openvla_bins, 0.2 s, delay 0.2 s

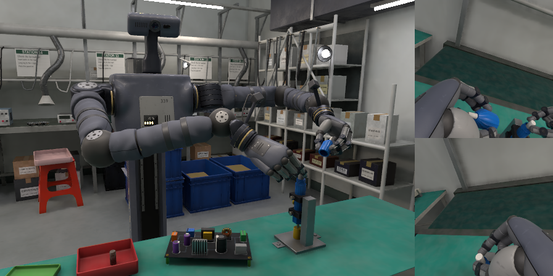R 221 83 699, 73 59 35, 32 16 -93, 2, tips 15 34 124, 16 57 125, 6 45 63, -10 43 55, -22 42 51. L 321 27 787, -56 68 -48, -73 -12 68, 21, tips 16 -28 125, 24 -64 125, 6 -64 125, -10 -43 56, -22 -42 51. Base. Camera 381, 0 -98 -18

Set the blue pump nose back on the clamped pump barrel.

128 128 128 128 128 128 0 128 128 128 128 128 128 128 128 128 128 128 128 128 128 128 128 128 128 128 128 128 16 128 128 128 128 128 128 128 128 128 128 128 128 128 128 128 128 128 128
